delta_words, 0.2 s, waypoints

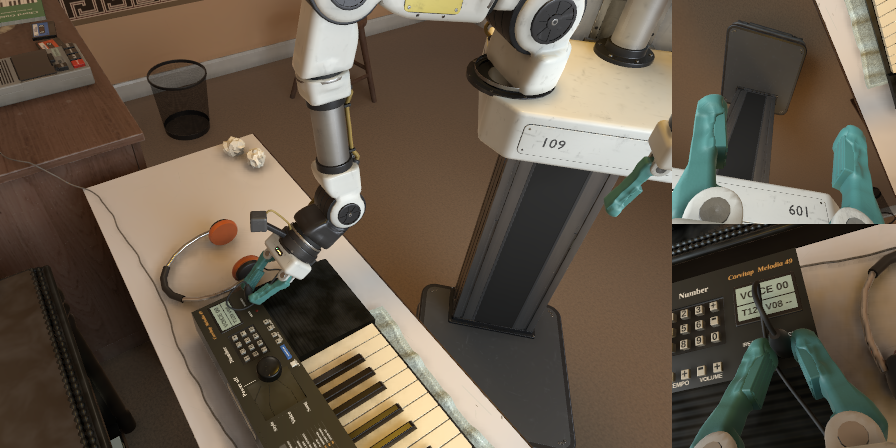R -106 647 488, -67 61 -41, -53 -2 85, 11. L 347 352 381, 0 100 0, -98 0 21, 72. Camera 735, 2 71 70, 100 -3 0

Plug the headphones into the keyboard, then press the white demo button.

R left 1 down 2 tipaway 0 open 23 L right 0 tipaway 0
